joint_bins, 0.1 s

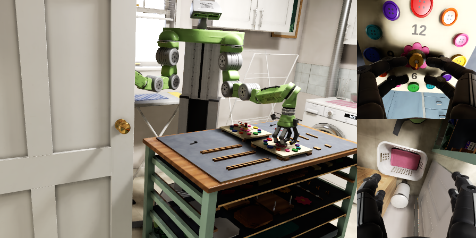R joints 20 -13 92 40 75 -165 -5, 477 -338 80, 0 0 -100, 49 87 0, 126, tips 18 -74 147, 18 74 147, -18 74 147, -18 -74 147. L joints 37 19 65 24 47 -131 -31, 513 530 43, 4 5 -100, -75 66 0, 29, tips 19 23 130, 18 -22 130, -18 -21 130, -18 22 131. Torso joints 693. Base. Camera 1946 340 522, -94 -22 -27, -25 97 6

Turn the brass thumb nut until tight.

128 128 128 128 128 128 128 255 128 128 128 128 128 128 128 128 128 128 128 128 128 128 135 118 124 131 170 58 128 128 128 128 128 128 128 128 128 128 128 128 128 128 128 128
